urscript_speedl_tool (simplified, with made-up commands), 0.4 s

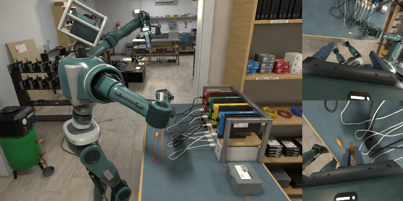R 71 571 998, 10 96 26, 93 0 -36, 14. L -12 185 1270, 16 90 -41, -9 -40 -91, 110. Base. Camera 1514, -1 39 92, 100 3 0

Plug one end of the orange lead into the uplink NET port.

right: speedl(in_tool([-0.187, 0.136, -0.083, -0.13, -0.44, 0.71]), a=5)
right: rq_move(255)
left: speedl(in_tool([0.000, 0.000, 0.000, 0.00, 0.00, 0.00]), a=5)
left: rq_move(0)
set_base([0.000, 0.000, 0.000])
